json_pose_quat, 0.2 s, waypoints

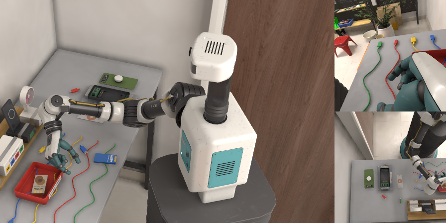R 393 -266 931, -58 50 -65, 66 75 0, 28, tips 15 17 124, 15 77 126, 6 43 74, -10 40 66, -22 39 59. Base. Camera 482 933 2230, -25 -71 -65, -96 28 7
{"arm": {"position": [0.393, -0.266, 0.931], "rotation": [0.394, -0.319, -0.849, -0.147], "gripper": 0.028, "thumb": [0.015, 0.017, 0.124], "index": [0.015, 0.077, 0.126], "middle": [0.006, 0.043, 0.074], "ring": [-0.010, 0.040, 0.066], "little": [-0.022, 0.039, 0.059]}, "base": [0.000, 0.000, 0.000]}

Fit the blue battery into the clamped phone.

{"arm": {"position": [0.364, -0.279, 0.928], "rotation": [0.384, -0.295, -0.865, -0.132], "thumb": [0.015, 0.016, 0.125]}}
